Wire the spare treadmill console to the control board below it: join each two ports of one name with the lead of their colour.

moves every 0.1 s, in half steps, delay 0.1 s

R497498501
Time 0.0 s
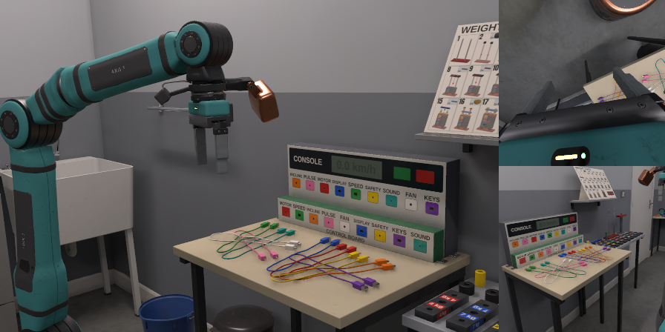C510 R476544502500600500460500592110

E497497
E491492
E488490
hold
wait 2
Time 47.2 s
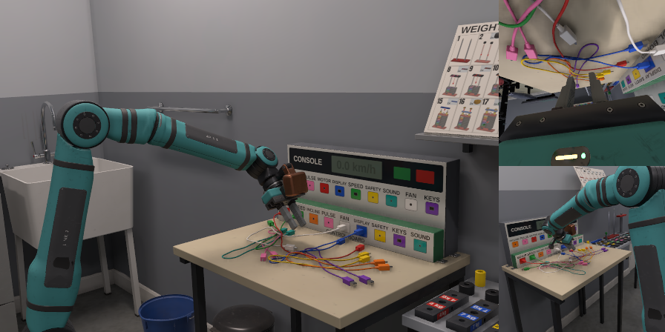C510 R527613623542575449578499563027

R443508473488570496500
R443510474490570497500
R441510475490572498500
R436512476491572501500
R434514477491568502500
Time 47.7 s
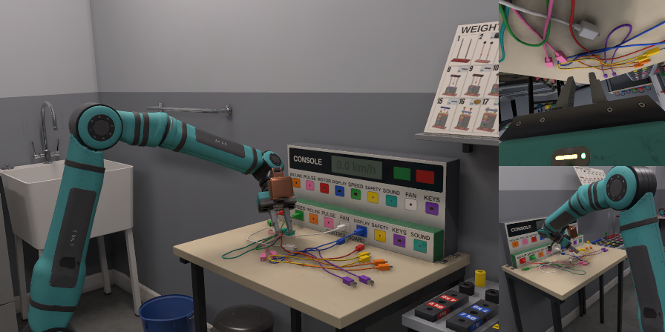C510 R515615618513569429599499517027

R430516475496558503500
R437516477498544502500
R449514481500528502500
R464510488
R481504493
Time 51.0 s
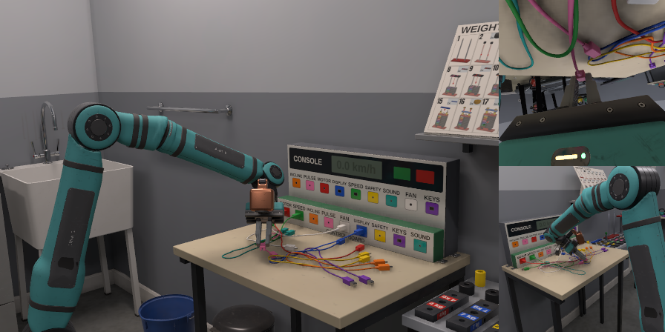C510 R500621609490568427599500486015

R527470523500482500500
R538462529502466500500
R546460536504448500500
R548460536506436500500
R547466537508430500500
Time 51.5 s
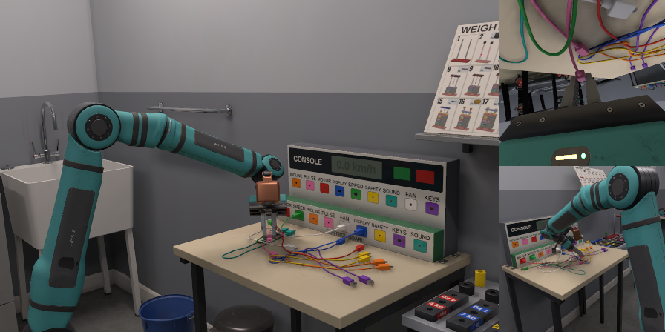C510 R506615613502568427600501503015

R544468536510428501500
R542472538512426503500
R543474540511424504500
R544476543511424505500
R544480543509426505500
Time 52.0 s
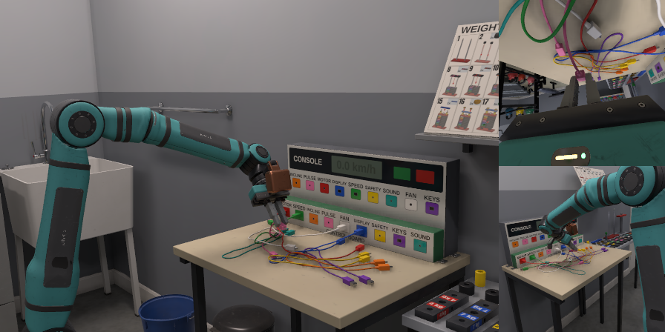C510 R516609621535573441586501552015

R544484544506426502500
R545490546504424501500
R543494548502424499500
R543498546499424496500
R542504546500426491500
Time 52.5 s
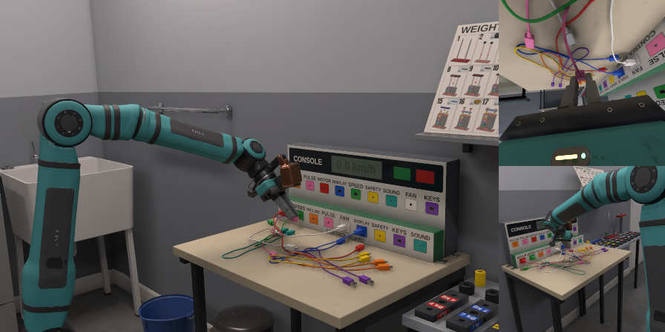C510 R526607631557576469546501589015

R540510547500426489500
R535516544501428487500
R533516541502432488500
R528516537503438488500
R525514531505446488500
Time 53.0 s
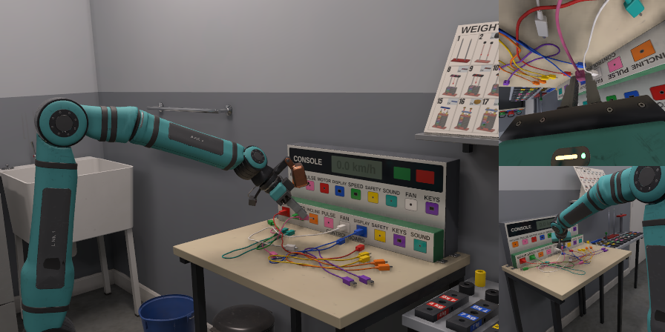C510 R534609641569572503496501600015

R521512527503452490500
R518510522504460493500
R515510521502464494500
R514512520502466494500
R515514521502466494500
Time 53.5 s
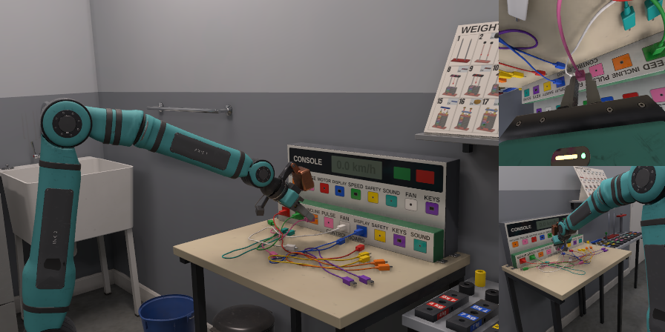C510 R539613647568568528462500593015

R518516524502466496500
R522522527502468496500
R527528530501472498500
R528526530501480498500
R526520529501488498500
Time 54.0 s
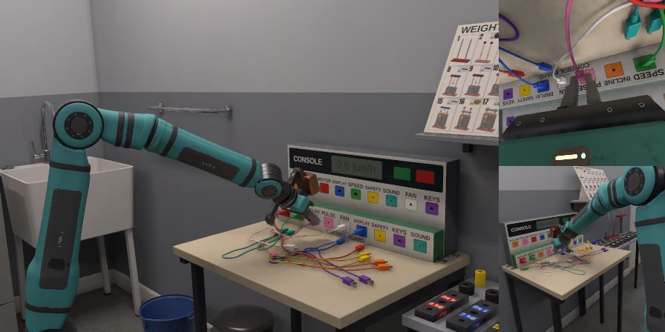C510 R543617652561566543442500581015

R520510520
R513502513
R505498507
hold
hold
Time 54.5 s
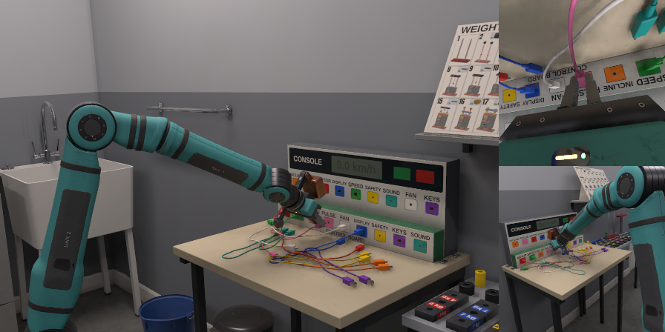C510 R548620656559565547438500578015

hold
R505498504500498500500
R511498509
R516498513
R516498513500498500500
R514496514
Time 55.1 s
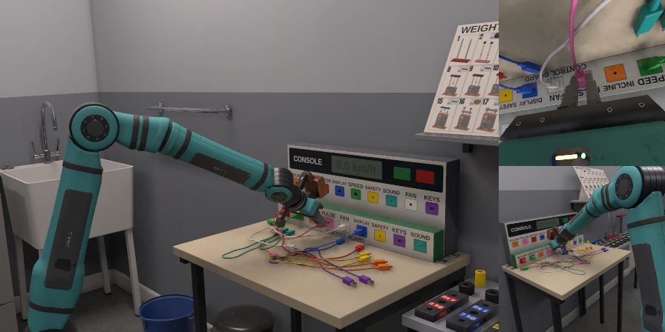C510 R549620657559566547437500578015

R517496514
R520500516503500497500
R522502518504500495500
hold
hold
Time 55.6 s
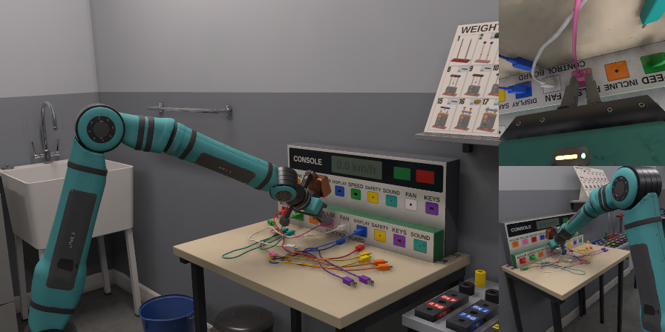C510 R552620660559565548436500577015

R505498504501502498500
R497498497500502500500
hold
R495498496
R497498497499500502500
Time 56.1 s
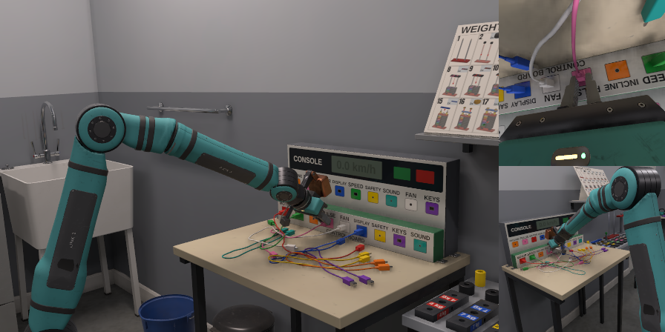C510 R553620660559565548437500577015

hold
hold
R497498497500500500500
hold
hold
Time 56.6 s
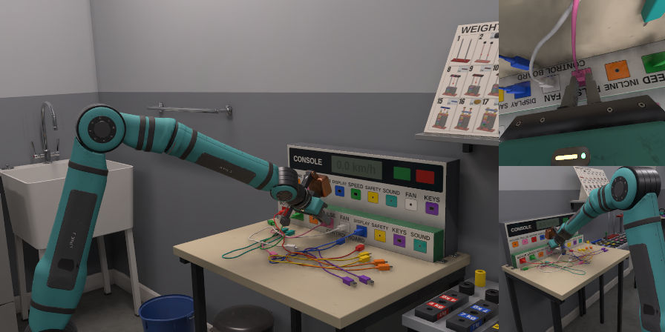C510 R553620660559565548437500577015

hold
R497498497499500502512
hold
hold
hold
R497492497
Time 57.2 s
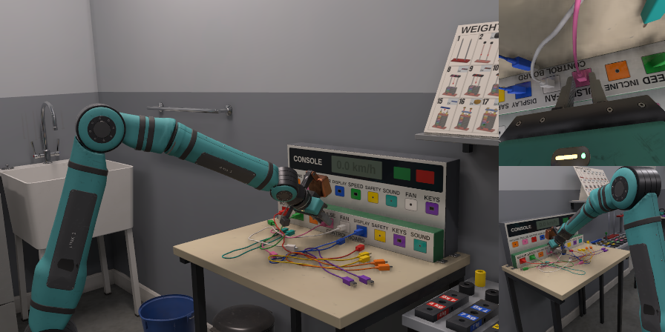C510 R552620660558566548437500577027

R491484495
R486470486
R477454474
R485448452500502500500
R498454426500504500500
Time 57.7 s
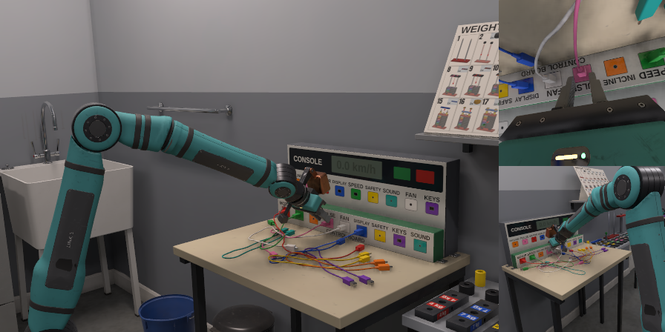C510 R551617658558566548437500577027

R518468401500508500500
R536484382500510500500
R548498375499512502500
R550510372499512502500
R552518372499512502500
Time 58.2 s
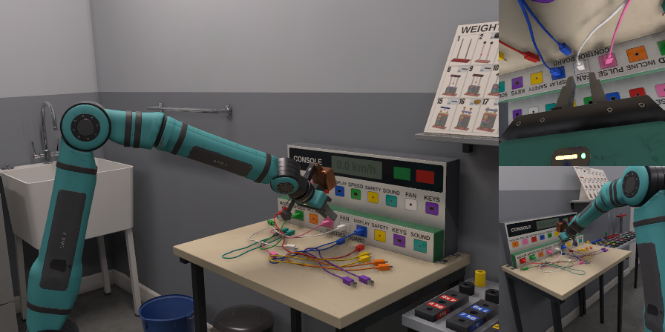C510 R555611638560566545441500581027

R549524373499512502500
R546526381500512500500
R541526395498510499500
R532524416
R522516441
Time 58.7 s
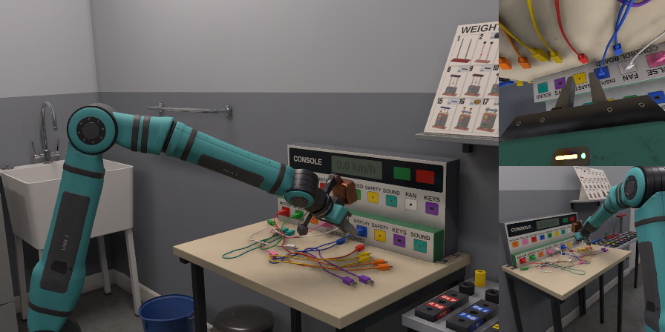C510 R565616612563567540447499585027

R512508465
hold
hold
hold
hold
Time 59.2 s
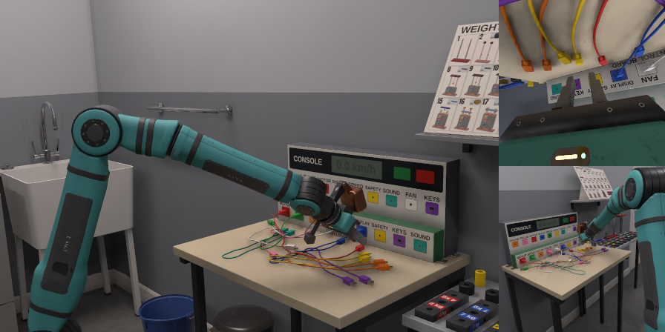C510 R569619604564567538448500586027

R504502505500500500493
R513510510
R526524515499502502500
R533536520
R526540518
R516538512
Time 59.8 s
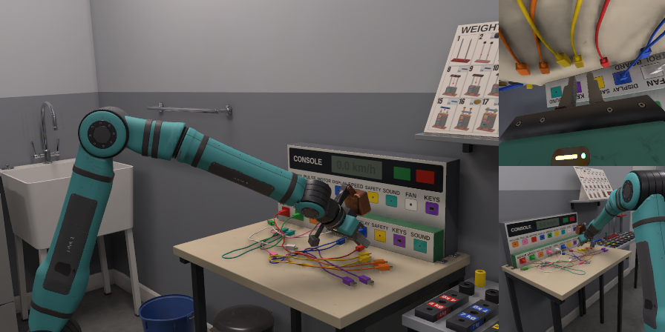C510 R572622606564567538449500586020

R506526506
R501516503
R496508507
R491502511
R482500508
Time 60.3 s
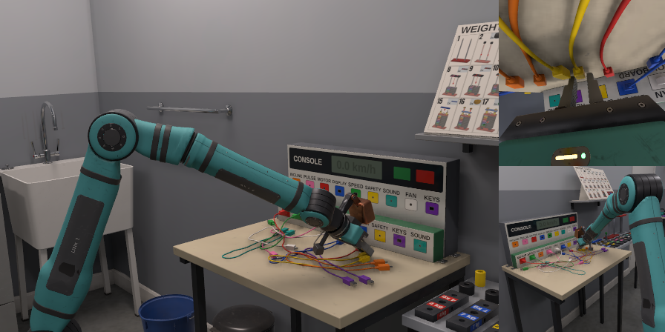C510 R575628608564567538449500586020

R474498501
R474500494
R477498491
hold
R492498498
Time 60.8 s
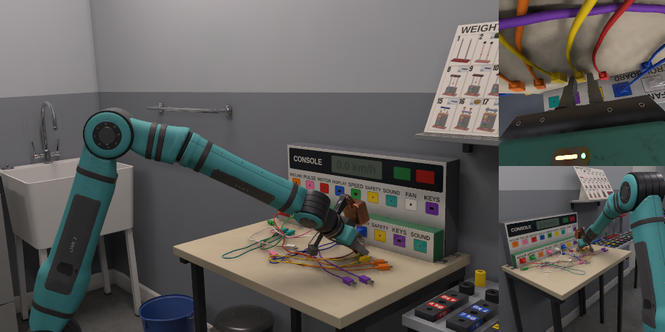C510 R571629608564567538449500586020

hold
R497498501500500500480
R497496501
hold
hold
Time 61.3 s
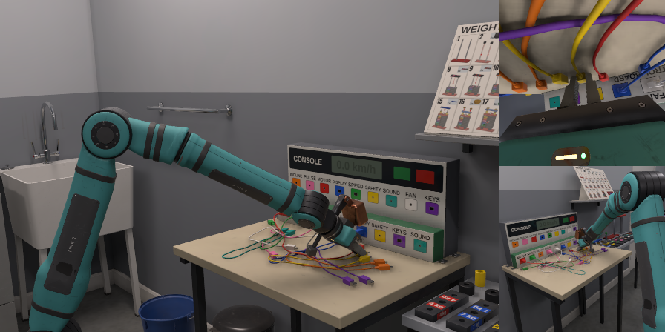C510 R570629607564567538449500586015

R497494501
R497484501
R497468501
R497456501
R497452501
R497464501
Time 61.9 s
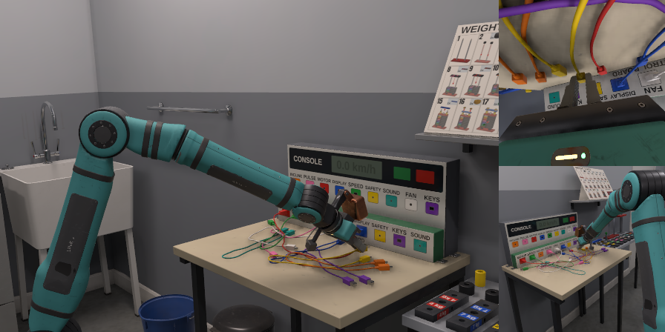C510 R570624607564567538449500586015

R499478502
hold
hold
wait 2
R503496506500498500500
R511496516500492500500
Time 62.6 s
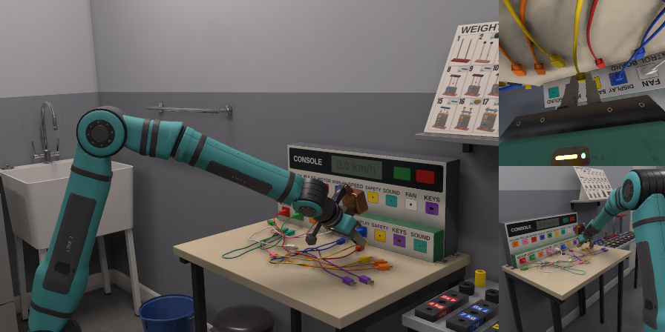C510 R570621608564567538449500586015

R523496528501482498500
R533496539501472498500
R534498539501474498500
R532498535
R523496526
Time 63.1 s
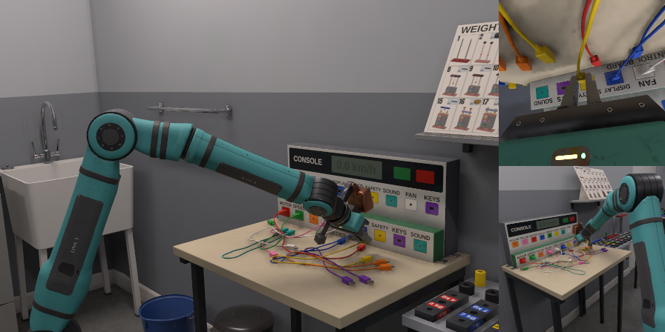C510 R575621613559567545439500579015

R516494515
hold
hold
hold
hold
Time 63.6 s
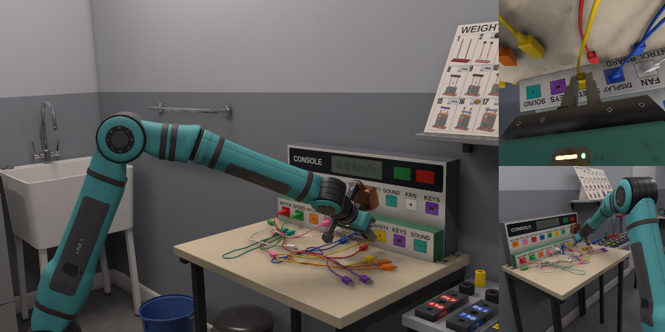C510 R579621616558567547437500577015

hold
R502498507500498500500
R508498512
R513498516
R513498516
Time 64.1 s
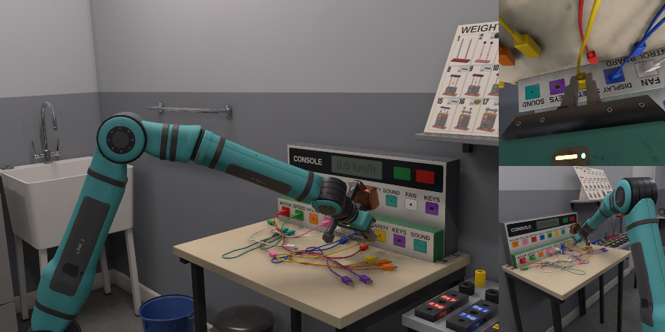C510 R579621617557567548436500577015

R514496514
R516496516
R519500518503500497500
R520502519504500495500
R517502517
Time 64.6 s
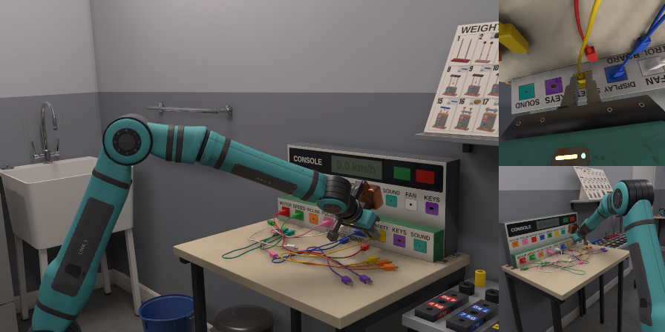C510 R583621620557567548436500577015

R511500512
R503500505500500497500
R496498499498500499500
R494498498
R496498499499500502500
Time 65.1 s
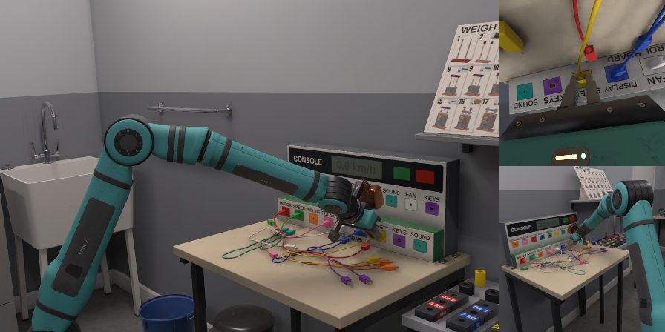C510 R583621620558566548436500577015

hold
hold
R497498500500500500500
hold
hold
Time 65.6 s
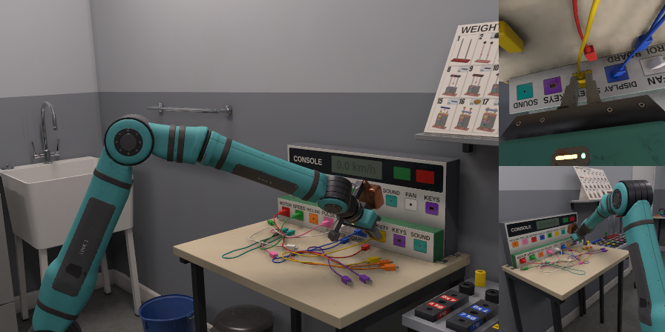C510 R583621620557567548436500577015

R496498499500500500512
hold
hold
R497496500
R496492499
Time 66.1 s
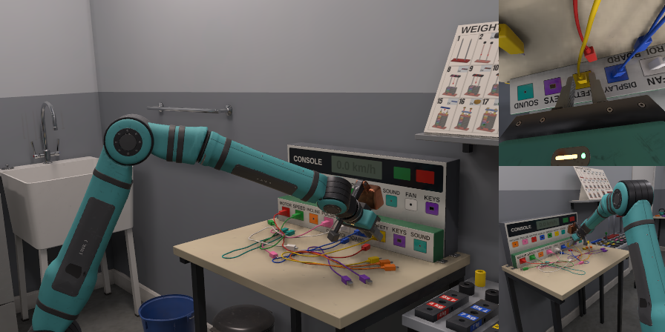C510 R583621620558566548436500577027

R491482495
R478468489500498500500
R463450482
R437444485500492500500
R409452494500486500500
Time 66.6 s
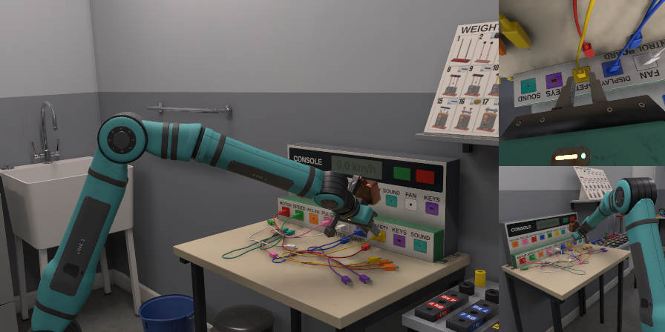C510 R579616618557566548436500577027

R395474518499482502500
R404496548500480500500
R430516574499480501500
R459528589500482500500
R482528583500486500500
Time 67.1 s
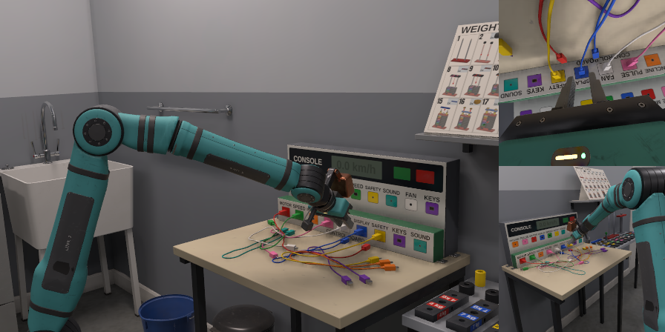C510 R561613625550567555426500568027

R494522565500490500500
R499510538
R498502520
R498498507
hold
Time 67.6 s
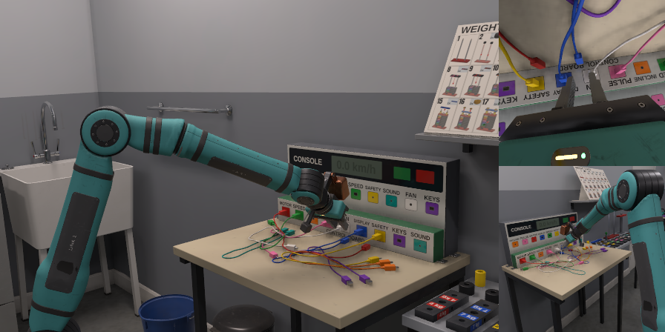C510 R560617636547567557423500564027

hold
R497504500500500500494
R499514498501502502500
R500532500503502503500
R501546502505504506500
R506550508505504506500
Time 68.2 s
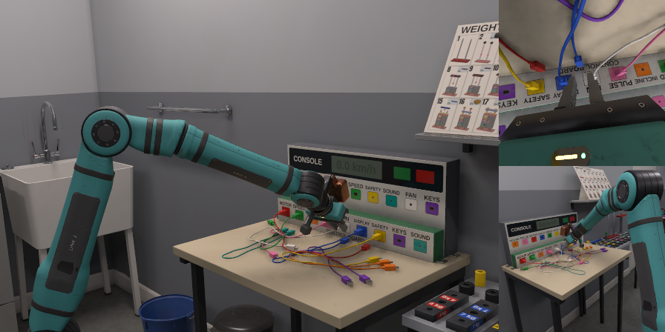C510 R560620636547567557423499564021

R513546515504502505500
R517530520
R515516521501500502500
R511506516
R506500510
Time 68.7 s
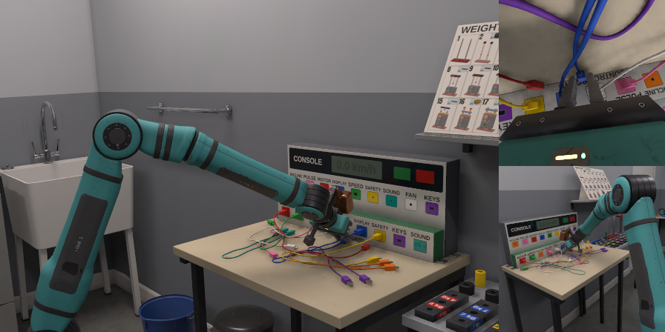C510 R563628639546567559424495565021

hold
R500496503
R498496501500500500479
hold
hold
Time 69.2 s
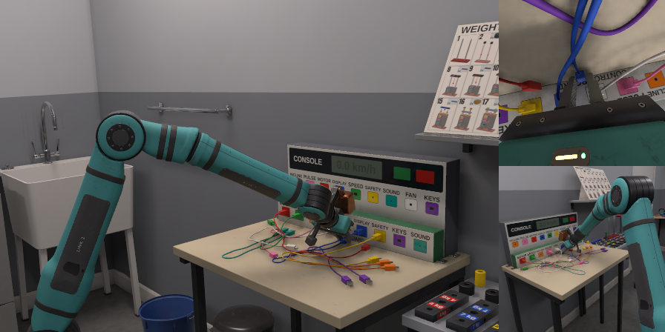C510 R564629640546567559424495565017

hold
R497496500
R492494497
R488490492
R489490491
R493492492
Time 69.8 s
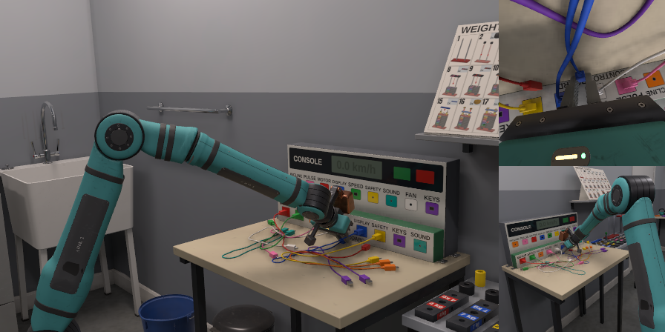C510 R563628639546567559424494565015

R491492489
R487484485
R484468485
R485458486
R491466492
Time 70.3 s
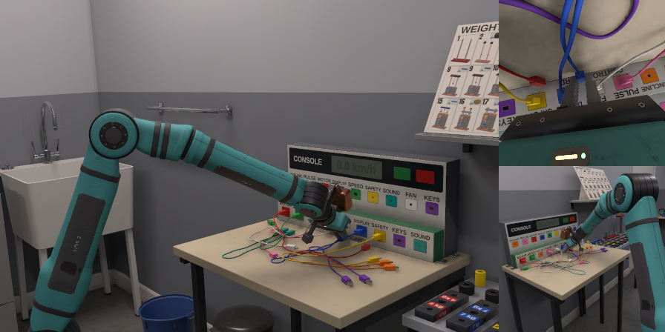C510 R561625637546567559424494565015

hold
hold
R498496501
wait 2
R493488504
R484480506
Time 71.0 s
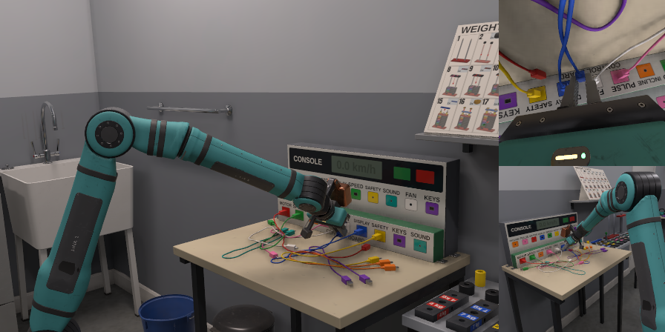C510 R561622636546567559424494565015

R469460513499502498500
R456444519499506498500
R444422533497510497500
R436410543497512497500
R441406559496514496500
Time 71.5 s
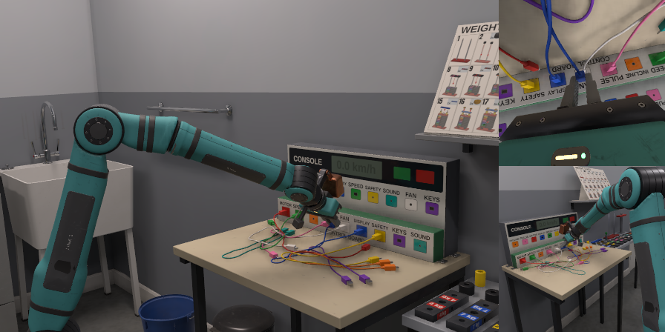C510 R555614639548567557426495567015

R455410572497514497500
R488430585497514497500
R520450589497512497500
R544476582497510497500
R553490569
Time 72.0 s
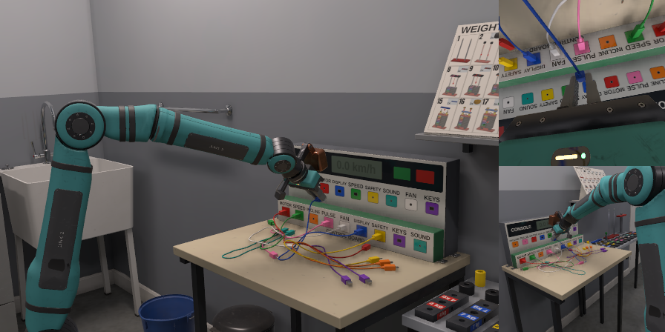C510 R548597654554567550433499574015

R547496549500504497500
R537498534501502498500
R523498519
R512498510
R506498505
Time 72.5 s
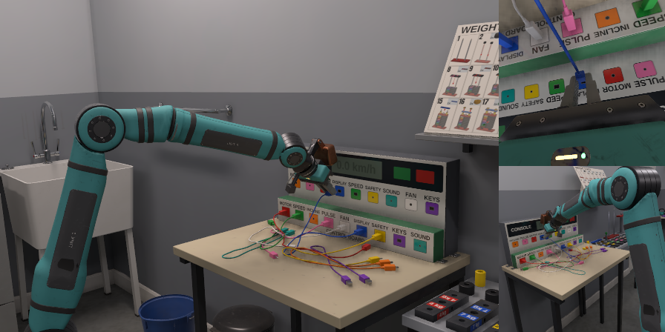C510 R558597665556567548436500576015

hold
hold
hold
hold
R505498504
R511498509
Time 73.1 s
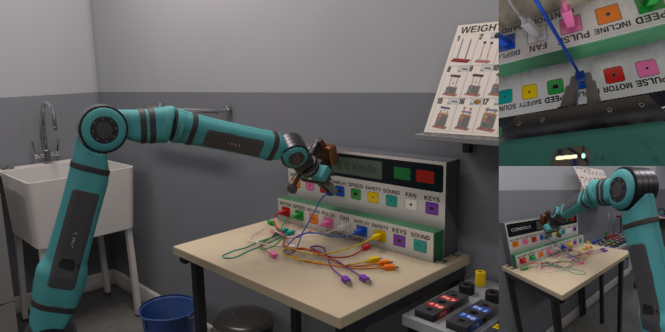C510 R559597665557567548436500576015

R514498512
R514498512
R512496513
R516496516
R519498518503500497500
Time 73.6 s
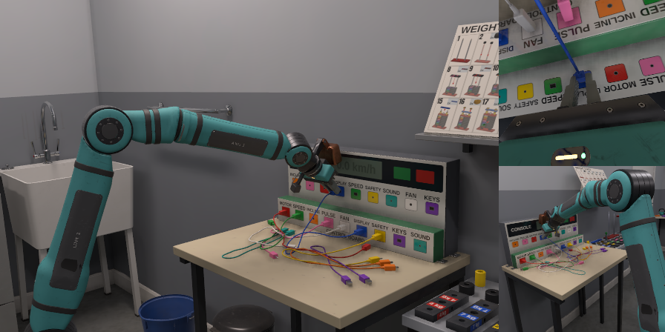C510 R562597668556567548436500576015

R521500518504500495500
R518500515
R514500512
R505498504500502497500
R498498499
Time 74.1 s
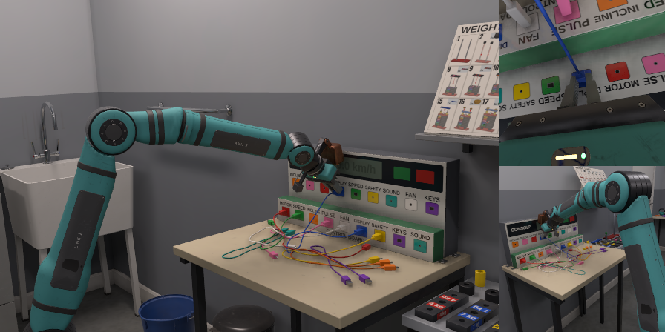C510 R563597669556567548436500576015

R497496497
R496496499500500500500
hold
hold
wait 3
R497496497500500500512
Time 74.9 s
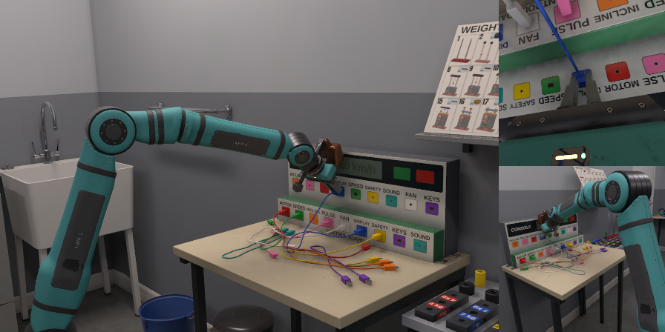C510 R563597669557567547436500577015

hold
hold
hold
R496496499
R490488494
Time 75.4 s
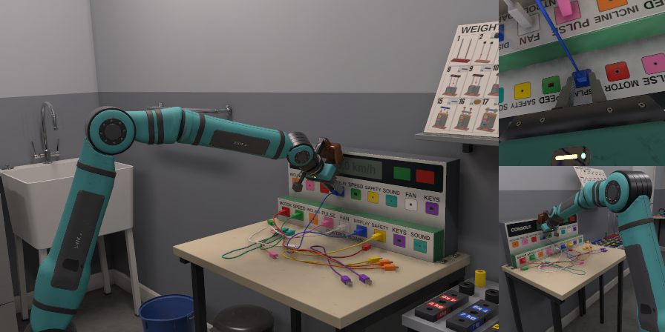C510 R563597669557567547436500577027

R477474484
R463460469
R442458454500498500500
R420466436500494500500
R404486430500492500500
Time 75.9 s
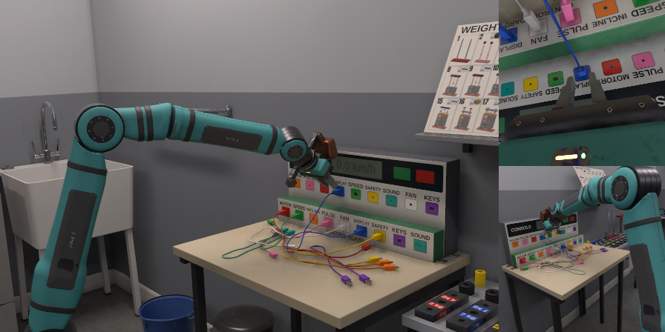C510 R556591663557567548436500576027

R395508432500490500500
R398534456500490500500
R407562486500490500500
R418584514500490500500
R426598534500490500500
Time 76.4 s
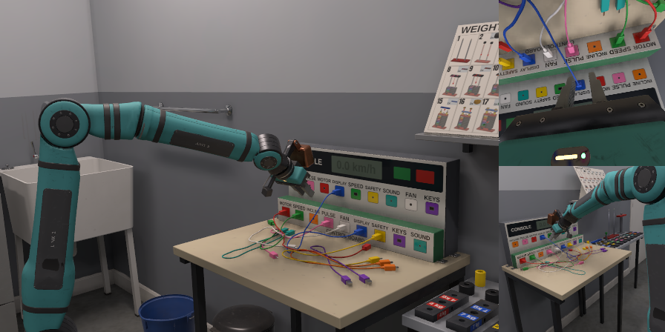C510 R536597654554567552430500572027

R431598539500490500500
R437588539
R451568530
R464548523
R478528512500498500500
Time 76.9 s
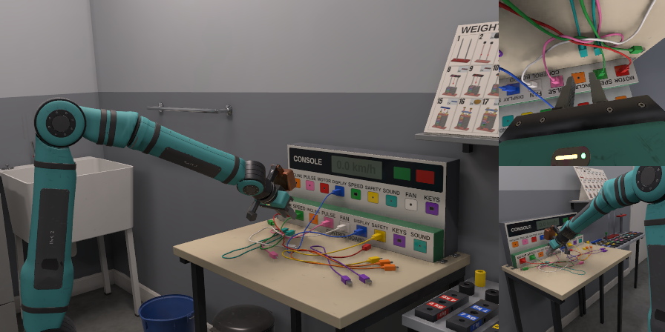C510 R523616661551566554427500568027

R488514505
hold
hold
hold
R503504503
R507512507499502501500
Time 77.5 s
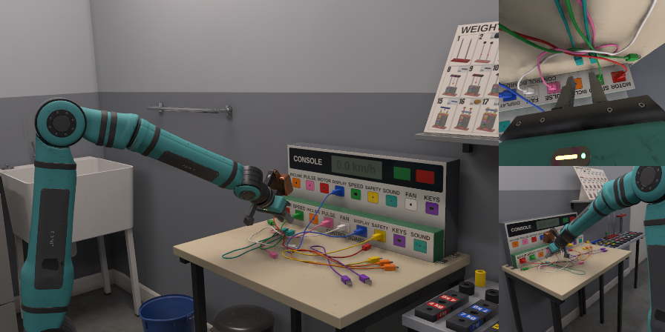C510 R522619662551567555426500568027

R512528513
R515540516499504501500
R512546513
R507540507
R501526501
